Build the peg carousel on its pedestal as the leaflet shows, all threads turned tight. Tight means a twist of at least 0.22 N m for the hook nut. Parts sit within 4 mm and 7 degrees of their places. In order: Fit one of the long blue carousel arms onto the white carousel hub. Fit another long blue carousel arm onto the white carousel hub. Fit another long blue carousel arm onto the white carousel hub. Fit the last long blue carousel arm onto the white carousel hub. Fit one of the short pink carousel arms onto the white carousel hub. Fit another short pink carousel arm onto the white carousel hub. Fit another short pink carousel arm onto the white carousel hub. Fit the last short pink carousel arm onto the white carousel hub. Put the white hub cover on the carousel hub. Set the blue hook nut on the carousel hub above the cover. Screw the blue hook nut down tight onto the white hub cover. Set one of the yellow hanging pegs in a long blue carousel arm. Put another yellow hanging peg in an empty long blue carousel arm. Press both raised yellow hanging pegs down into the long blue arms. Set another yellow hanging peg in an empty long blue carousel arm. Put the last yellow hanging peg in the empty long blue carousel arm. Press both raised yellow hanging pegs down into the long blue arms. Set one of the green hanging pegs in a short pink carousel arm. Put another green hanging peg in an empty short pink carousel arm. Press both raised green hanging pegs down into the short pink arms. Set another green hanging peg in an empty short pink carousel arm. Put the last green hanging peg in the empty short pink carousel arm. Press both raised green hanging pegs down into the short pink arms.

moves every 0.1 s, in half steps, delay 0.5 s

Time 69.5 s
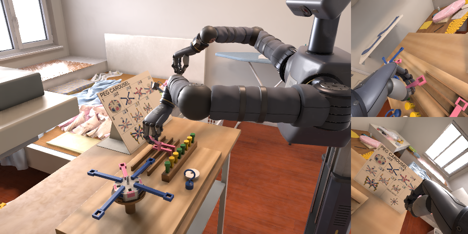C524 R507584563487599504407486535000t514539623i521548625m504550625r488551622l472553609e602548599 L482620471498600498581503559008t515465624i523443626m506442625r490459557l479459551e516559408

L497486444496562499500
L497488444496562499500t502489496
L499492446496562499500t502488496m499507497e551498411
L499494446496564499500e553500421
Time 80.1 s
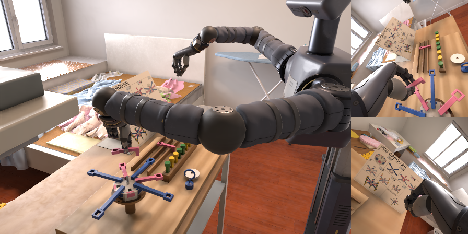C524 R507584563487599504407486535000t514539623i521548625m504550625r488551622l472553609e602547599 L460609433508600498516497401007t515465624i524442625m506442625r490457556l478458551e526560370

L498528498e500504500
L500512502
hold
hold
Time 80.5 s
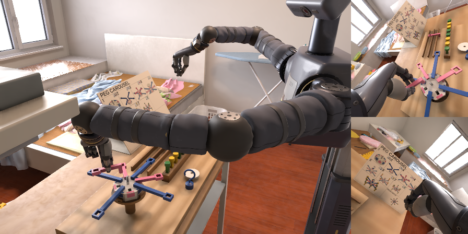C524 R507584563487599504407486535000t514539623i521548625m504550625r488551622l472553609e602547599 L452614414510599498532495405007t515465624i524442625m506442625r490457556l478458550e527564368

hold
hold
hold
hold
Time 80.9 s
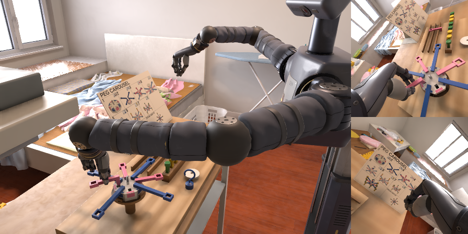C524 R507584563487599504407486535000t514539623i521548625m504550625r488551622l472553609e602547599 L452620413510599498533494406007t515465624i524442625m506442625r490457556l478458550e527564368

L500506500500502498500
L498510502500504496500
L496510502
L498506500500500498500
L498504500
L498504502502500502500t500488496i498507498
L502504500505500509500
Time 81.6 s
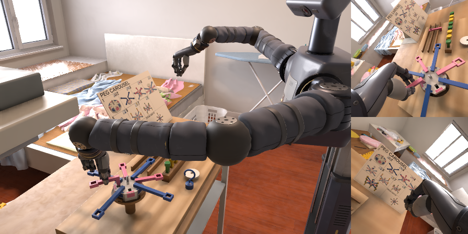C524 R507584563487599504407486535000t514539623i521548625m504550625r488551622l472553609e602547599 L452620413511599497532494405007t515465624i524442625m506442625r490457556l478458550e526565369

L507506495508500515500
L507512495508500515500
L505518495505500511500
L502516498
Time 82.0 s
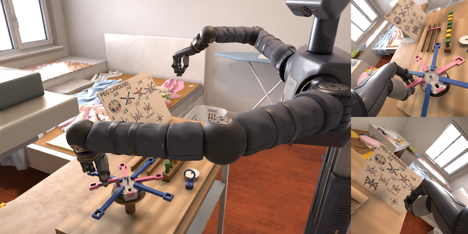C524 R507584563487599504407486535000t514539623i521548625m504550625r488551622l472553609e602547599 L451622413512599497531494405007t515465624i524442625m506442625r490457556l478458550e525566371

L500510500
hold
hold
hold
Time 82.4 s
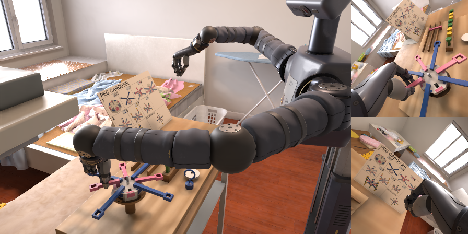C524 R507584563487599504407486535000t514539623i521548625m504550625r488551622l472553609e602547599 L452624413502600502532501405007t514465624i523443626m506442625r490457556l478458550e530568363

hold
Lt500491497i499505498m500504498
Lt500497499i500502499m500501499
Lt500501500i500499500m500499500
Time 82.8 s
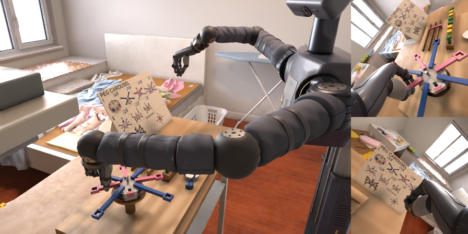C524 R507584563487599504407486535000t514539623i521548625m504550625r488551622l472553609e602547599 L452625413501600503532502405007t514465624i523442626m506442625r490457556l478458550e530569363

Lt500502500i500498500m500498500
Lt500503500i500497500m500497500
Ri500502500 L500500500i500497500
Lt500501500i500497500m500498500r500501501l500501501
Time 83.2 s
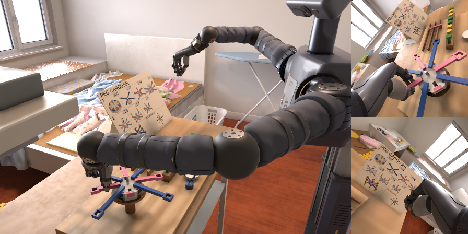C524 R507584563487599504407486535000t514539623i521548625m504550625r488551622l472553609e602547599 L452626413501600503532502405008t514465624i523442625m506442625r490457556l478458550e530569363

Lt501500500r500501502l501503503
L500496500r500502506l500501504
L500482500r500501504l501502504
L503468506r500501506l501501506
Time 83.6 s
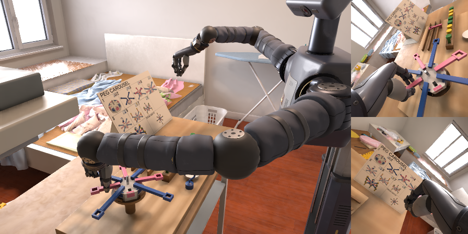C524 R507584563487599504407486535000t514539623i521548625m504550625r488551622l472553609e602547599 L452626413501600503531502405013t514468624i524440626m506439625r490457556l478458550e530569363

L516466530500506500500i500501500r500501505l501501504
L528472559500514500500r500502503e495482507
L537484584500520500500r500500502l500500501e490486515
L545494599500524502500r500500501l500500501e488494520
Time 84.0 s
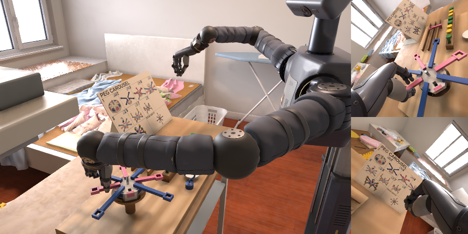C524 R507584563487599504407486535000t514539623i521548625m504550625r488551622l472553609e602547599 L452623413501600503531502405016t515468624i523437626m506438625r490459561l478461555e530568363

L547502605498524502500e483498528
L547502605500524500500e477498539
L549506605500524500500e475502545
L549510605500524500500e474506552
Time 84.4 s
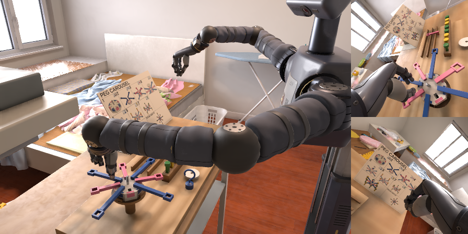C524 R507584563487599504407486535000t514539623i521548625m504550625r488551622l472553609e602547599 L457618424501600503523502403015t515468624i523438626m506438625r490460565l479461559e529565364

L547514605500524500500e477504555
L547516603500524500500
L547516603500526502500
L547520603500524502500
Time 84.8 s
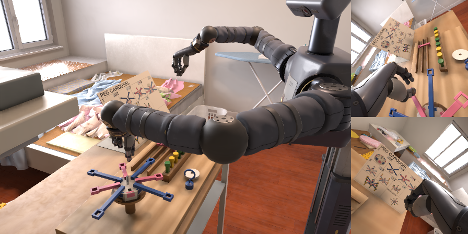C524 R507584563487599504407486535000t514539623i521548625m504550625r488551622l472553609e602547599 L467619448501600501504501400015t515468624i523438626m506438625r490460566l479461559e524565372

L547524603500524500500e484514581
L547528601500524500500e488512584
L547534599500524500500e493520590
L544538593500522500500e499528589
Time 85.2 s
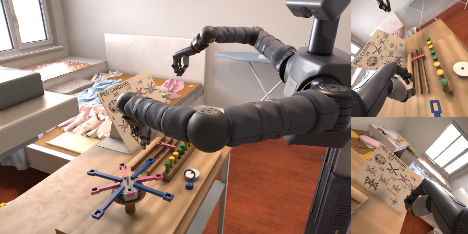C524 R507584563487599504407486535000t514539623i521548625m504550625r488551622l472553609e602547599 L479623474500600501482501402015t515468624i523438626m506438625r490460566l479461559e519567386

L534540576500516502500e502526578
L525542553500512502500e505524558
L513534527
L505524507500502500500
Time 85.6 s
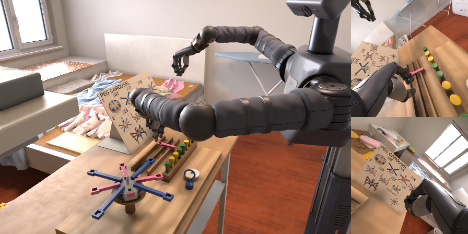C524 R507584563487599504407486535000t514539623i521548625m504550625r488551622l472553609e602547599 L488629494501600500467500406015t515468624i523438626m506438625r490460566l479461559e516570405

L500512500
Ri501502500
hold
hold
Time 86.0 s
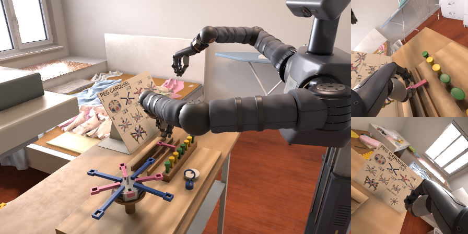C524 R507584563487599504407486535000t514539623i521548625m504550625r488551622l472553609e602547599 L493638507500600500458500409015t515468624i523438626m506438625r490460566l479461559e517576418

hold
hold
L502512500500502500500
L502524502500504500500
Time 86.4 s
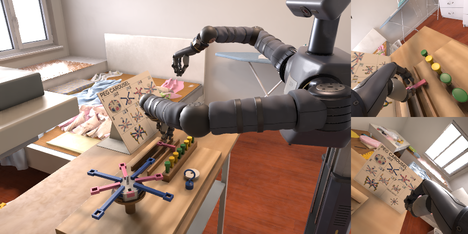C524 R507584563487599504407486535000t514539623i522548625m504550625r488551622l472553609e602547599 L493639507500600500457500409015t515468624i523438626m506438625r490460566l479461559e517577419

L502528502500504500500
L500524502
L500518500
L500510498
L500504500
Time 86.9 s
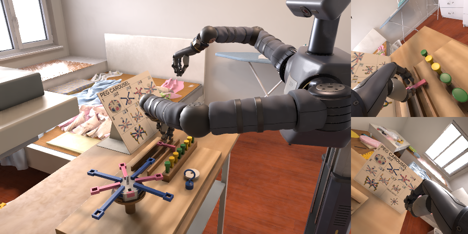C524 R507584563487599504407486535000t514539623i522548625m504550625r488551622l472553609e602547599 L493641507500600500457500410015t515468624i523438626m506438625r490460566l479461559e517578419

Ri500502500
hold
Li500499500
Lt500496500i500504500m500504500
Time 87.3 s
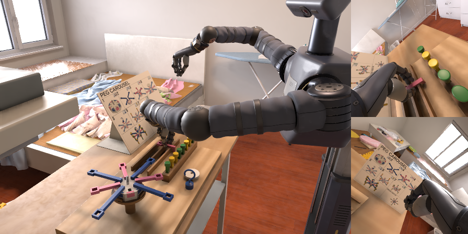C524 R507584563487599504407486535000t514539623i522548625m504550625r488551622l472553609e602547599 L493646507500600500455500411015t515468624i523438626m506438625r490460566l479461559e518581420

L500500498i500505500m500505500
Lt500496500i500505500m500505500
Lt500499500i500502500m500501500
Lt501494498i500502499m500502499
Lt501489497i499504498m500504498r500500497l501499498
L500498500t501486496i499506498m500506497
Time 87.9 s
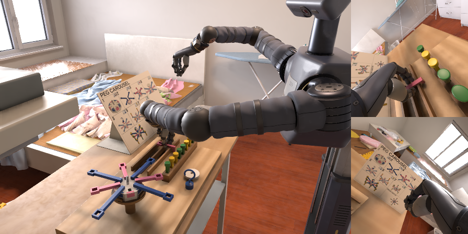C524 R507584563487599504407486535000t514539623i522548625m504550625r488551622l472553609e602547599 L493646507500600500455500410012t515467624i524440626m506440625r490460566l479461559e518581420

L500484500t501488496i499506498r500500497l501500497
L500464496502498500500t501488496i499508498m499507497r500500497l500500498
L496446480502488500500r500500497l500500498e489462461
L493436461502474500500r500500497l500500498
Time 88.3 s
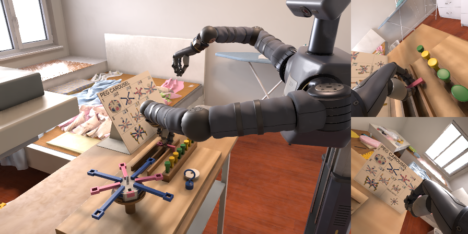C524 R507584563487599504407486535000t514539623i522548625m504550625r488551622l472553609e602547599 L493646507500600500455500410008t515465624i524442626m506442626r490460565l479461559e518581420

L486434435502458500500
L481438414502446498500t501487496m500506497r500499497l500499498
Re500500500 L478444404502440498500e513434381
L480452404502436498500l500499498e523432390
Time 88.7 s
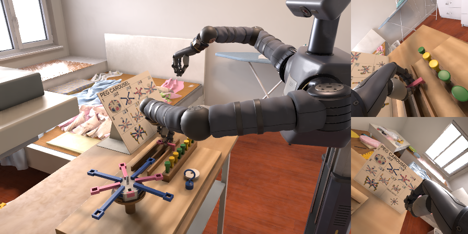C524 R507584563487599504407486535000t514539623i522548625m504550625r488551622l472553609e602547599 L493641506500600501457500410007t515465624i524442626m506442625r490460562l479460556e517577416

L480458406503436496500r499499498l500499498e530436403
L480462406503438496500
L478466404501438496500
L478470404501436496500t502487496r500498499
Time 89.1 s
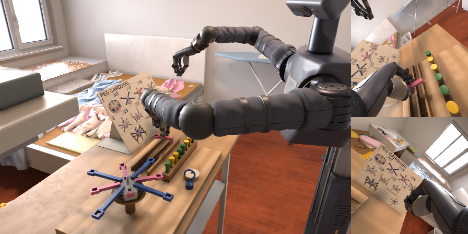C524 R507584563487599504407486535000t514539623i522548625m504550625r488551622l472553609e602547599 L489626488500600502496502400007t515465624i524443626m506442625r490459558l479460553e517564392

L478474404501436494500
L478476404501436494500e545476440
L478478406501436494500e542482448
L478480406501438494500e540492453
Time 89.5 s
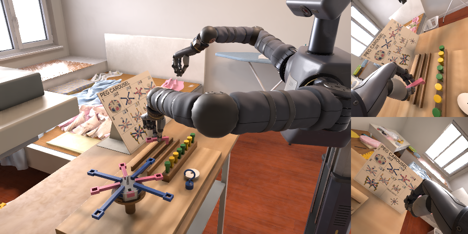C524 R507584563487599504407486535000t514539623i522548625m504550625r488551622l472553609e602547599 L485617467500600504543504410007t515465624i524443626m506442625r490458556l478459551e526551372

L478484404499438494500e537496459
L478488404499436494500
L478494404501436494500
L478498404501438494500
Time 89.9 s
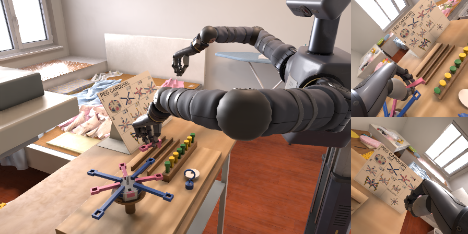C524 R507584563487599504407486535000t514539623i522548625m504550625r488551622l472553609e602547599 L481612448501600506577503436007t515465624i524443626m506442625r490457556l478459551e536546358

L478508404499438492500
L479518410499440492500e511500491
L483536432499454494500
L489546457500470496500
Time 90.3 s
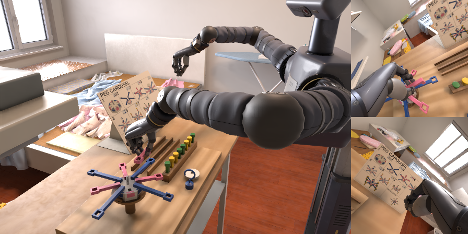C524 R507584563487599504407486535000t514539623i522548625m504550625r488551622l472553609e602547599 L476609424502600509599499485007t515465624i524443626m506442625r490457556l478459551e544547349

L495542478498486498500
L499528494
L500512502500500500500
L500502502
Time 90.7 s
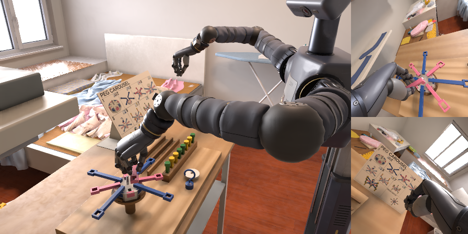C524 R507584563487599504407486535000t514539623i522548625m504550625r488551622l472553609e602547599 L472613405503599511596494527007t515465624i524443626m506442625r490457556l478459551e547548346

hold
hold
hold
hold
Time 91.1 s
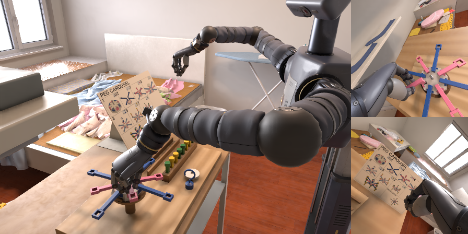C524 R507584563487599504407486535000t514539623i522548625m504550625r488551622l472553609e602547599 L471620402503599510594494533007t515465624i524443626m506442625r490457556l478459551e546550347

hold
Ri500502500 L500504500504498501500
L500510498506498503500
L500510498506498501500
L500508498
L500504496
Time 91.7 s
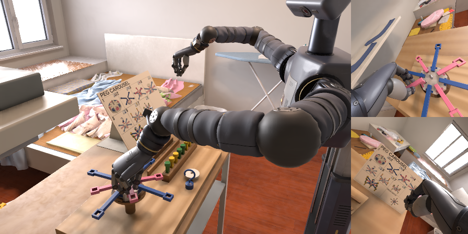C524 R507584563487599504407486535000t514539623i522548625m504550625r488551622l472553609e602547599 L471620403503599511594494533007t515465624i524443626m506442625r490457556l478459551e546551347

L500502496498500502500
L500502502491500505500
L503506506483500508500
L505512507485500508500
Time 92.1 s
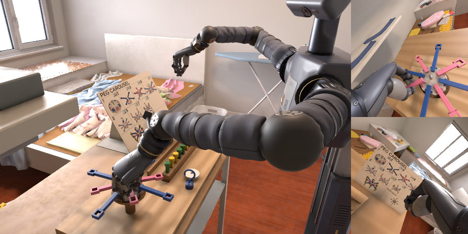C524 R507584563487599504407486535000t514539623i521548625m504550625r488551622l472553609e602547599 L471621402502599515594493534007t515465624i524443626m506442625r490457556l478459551e547552346

L503518508491500505500
L502518504e493510505
L502510500498500500500e498516498
L500504498
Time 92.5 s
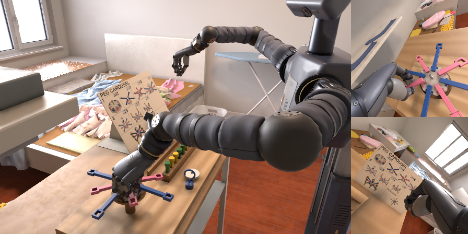C524 R507584563487599504407486535000t514539623i521548625m504550625r488551622l472553609e602547599 L471622402498600508594499534007t515465624i524443626m506442625r490457556l478459551e545552347

hold
Ri501502500 L500500500
Ri501503500 Li498507497m500505498
Lt502490497i498506498m500504499
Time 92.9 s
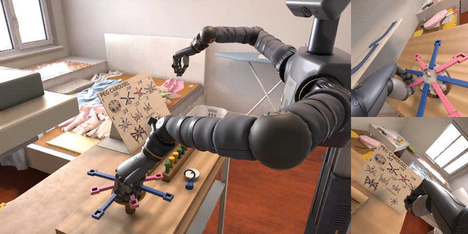C524 R507584563487599504407486535000t514539623i521548625m504550625r488551622l472553609e602547599 L471625403496600503594503534007t515465624i524443626m506442625r490457556l478459551e544554348

Lt501497499i500502499m500501499
L500502500t500501500i501499500m500499500
Ri500502500 L500500500t500502500i500498500m500498500
Lt500503500i500497500m500497500
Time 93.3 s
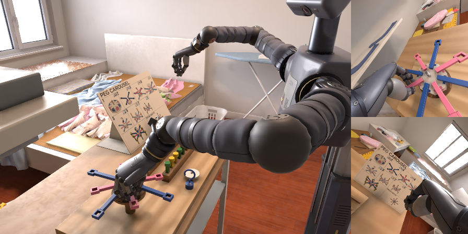C524 R507584563487599504407486535000t514539623i522548625m504550625r488551622l472553609e602547599 L471626403496600503594503534007t515465624i524443626m506442625r490457556l478459551e544554348

L500498500t500504500i500496500m500496500
L500494500t500511500i500488500m500489500r500502504l500501502
L502482500t500518500i500481500m500482500l501502505
L504468503t500524500i499476500m500476500r500502507l500501504
L517458522500498500500t500517500r500500504
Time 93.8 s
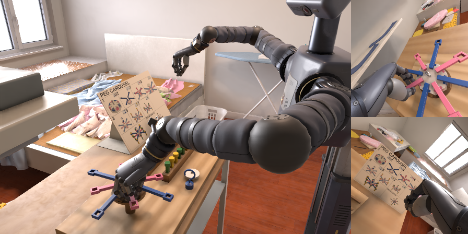C524 R507584563487599504407486535000t514539623i522548625m504550625r488551622l472553609e602547599 L471626403496600503594503534012t515467624i524441626m507440625r490457556l478459551e544554348

L534456542500494498500r500500504l500500502
L552460564500492498500r500500502e477472529
L565466581498490498500r500500502e467468540
L569476586498490498500r500500502l501500502e457470558
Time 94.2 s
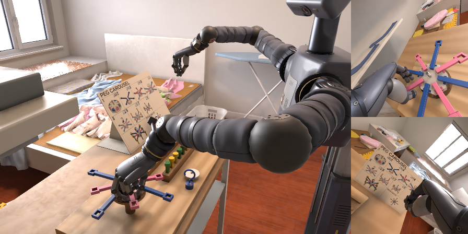C524 R507584563487599504407486535000t514539623i522548625m504550625r488551622l472553609e602547599 L471623403496600503594503534041t515481625i524425626m507425626r490459559l478460555e544553347

L572486590498490498500e452472567
L572494590500490496500r500501501e449478579
L571504588500490496500l500501501e449484589
L571516586500490496500e450492599
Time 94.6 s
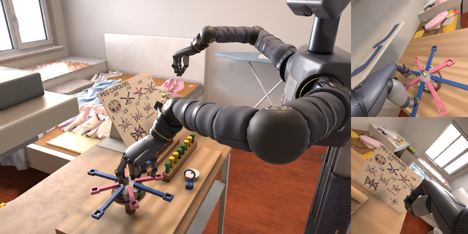C524 R507584563487599504407486535000t514539623i522548625m504550625r488551622l472553609e602547599 L480614414496600503592502538068t515495625i523412626m507412625r490459564l478460557e540548353

L569528586500490498500
L565542581498490498500
L560558573498490496500
L550578560500492498500e472548596
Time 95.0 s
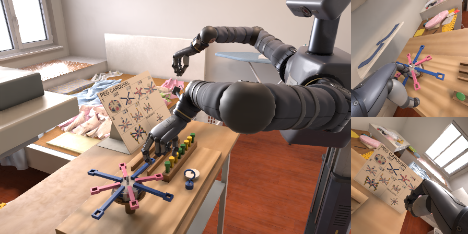C524 R507584563487599504407486535000t514539623i522548625m504550625r488551622l472553609e602547599 L496611434498600502589501546068t515495625i523412626m507412625r490460566l479460559e529543369

L538590546502494498500e482556579
L524584527
L512570513
L504548503500500500500
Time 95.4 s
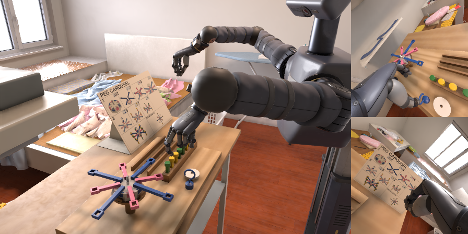C524 R507584563487599504407486535000t514539623i522548625m504550625r488551622l472553609e602547599 L512621454499600500585501553068t515495625i523412626m507412625r490460566l478461559e519547393

L500528500
L500512500
hold
hold
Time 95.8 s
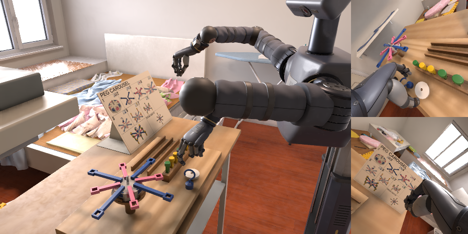C524 R507584563487599504407486535000t514539623i522548625m504550625r488551622l472553609e602547599 L517637461500600500583500556068t515495625i523412626m507412625r490460566l478461559e516559406

L500500498
hold
hold
hold
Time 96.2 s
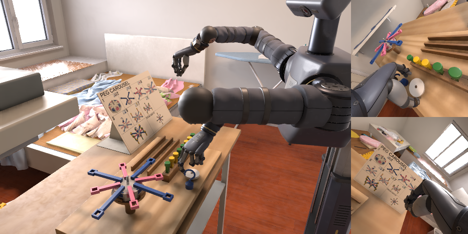C524 R507584563487599504407486535000t514539623i522548625m504550625r488551622l472553609e602547599 L518643461500600500583500556068t515495625i523412626m507412625r490460566l478461559e515562407

L500522500
L500540498e500520512
L500536498
L498522500
L500510500
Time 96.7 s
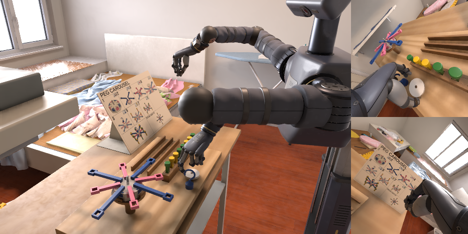C524 R507584563487599504407486535000t514539623i522548625m504550625r488551622l472553609e602547599 L518643461500600500583500556068t515495625i523412626m507412625r490460566l478461559e515562407

hold
hold
Lt500496500i500503500m500505500
hold
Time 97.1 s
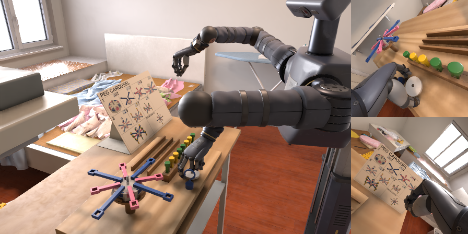C524 R507584563487599504407486535000t514539623i522548625m504550625r488551622l472553609e602548599 L517650461500600500583500556068t515495625i523412626m507412625r490460566l478461559e515566408

Lt500496500i500503500m500505500
Lt500496500i500504500m500505500
Lt500496500m500505500
Lt500496500i500504500m500505500
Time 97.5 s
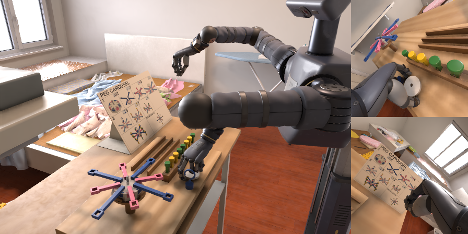C524 R507584563487599504407486535000t514539623i522548625m504550625r488551622l472553609e602547599 L517650461500600500583500556066t515494625i523413626m507413626r490460566l478461559e515566408

Lt500496500i500504500m500505500
Lt500501500i500505500m500505500
Lt500499500i500500499m500501500
Lt500494499i500501499m500502499r500500499
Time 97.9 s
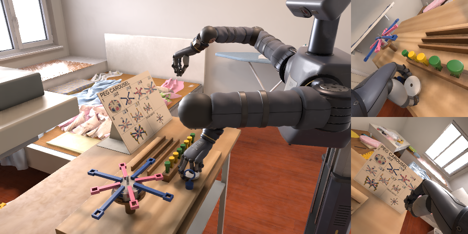C524 R507584563487599504407486535000t514539623i522548625m504550625r488551622l472553609e602547599 L517650461500600500583500556054t515488625i523418626m507420626r490460566l478461559e515566408

Lt501488499i500503500m500504499r500500497l501499498
Lt501486498i500506500m500506498
L500490500r500500497l501499497
L500474500t500486498i499508499m499509498r500500497
Ri500502500 L500454498r500500497l500500498
